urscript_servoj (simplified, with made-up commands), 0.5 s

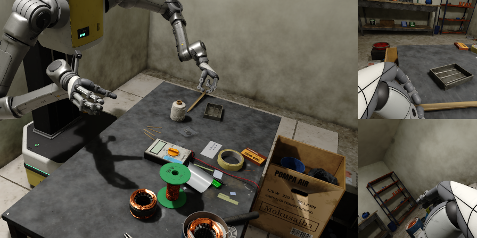R joints -13 36 -6 141 -35 -59 132, 502 -406 255, 96 19 -19, 24 -94 24, 104, tips 9 -10 133, 25 112 135, 7 113 135, -11 113 131. L joints 37 70 -69 111 26 -20 99, 620 238 24, 3 -61 -79, -100 -5 0, 0, tips 18 -39 122, 20 -60 125, 7 -48 71, -11 -45 63. Torso joints 467. Camera 1001 -1098 752, -29 78 -55, 90 41 11
right: servoj([-0.2246, 0.6261, -0.1106, 2.4534, -0.6170, -1.0330, 2.3036])
right: rq_move(0)
right: set_thumb([0.009, -0.010, 0.133])
right: set_index([0.025, 0.112, 0.135])
right: set_middle([0.007, 0.113, 0.135])
right: set_ring([-0.011, 0.113, 0.131])
left: servoj([0.6542, 1.2154, -1.2030, 1.9291, 0.4475, -0.3531, 1.7344])
left: rq_move(255)
left: set_thumb([0.018, -0.039, 0.122])
left: set_index([0.020, -0.060, 0.125])
left: set_middle([0.007, -0.048, 0.071])
left: set_ring([-0.011, -0.045, 0.063])
set_torso([0.467])

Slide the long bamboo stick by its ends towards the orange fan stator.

right: servoj([-0.2245, 0.6267, -0.1101, 2.4538, -0.6156, -1.0335, 2.3033])
left: servoj([0.6025, 1.2555, -1.2000, 2.0603, 0.4000, -0.3645, 1.7133])
left: set_thumb([0.018, -0.043, 0.121])
left: set_index([0.020, -0.055, 0.122])
left: set_middle([0.007, -0.048, 0.070])
